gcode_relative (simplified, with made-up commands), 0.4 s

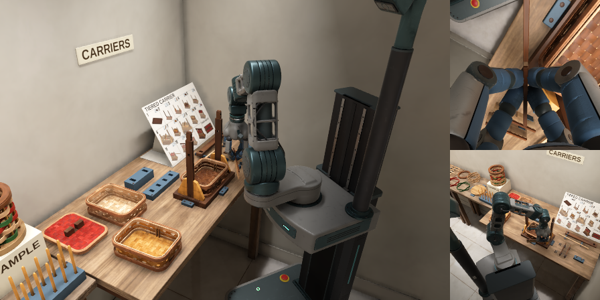R 151 -313 938, 0 -1 -100, 43 -90 1, 6, tips 0 -12 157, 14 0 157, 0 14 157, -12 0 156. Base. Camera 739 766 1646, -39 -78 -49, -90 44 2

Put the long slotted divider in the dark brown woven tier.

G91 G1 X77.5 Y-24.4 Z12.4 A-0.2 B-0.3 C-23.2 S0.0
